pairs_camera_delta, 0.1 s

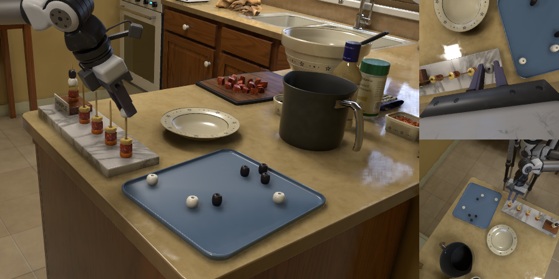R -165 -64 941, 32 71 63, 60 36 -71, 21. Camera 466, 7 -91 -41

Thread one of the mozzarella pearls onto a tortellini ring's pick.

position x=-3 y=+28 z=+13 rotation rx=-0.1 ry=+0.0 rz=+0.1 grip=-2
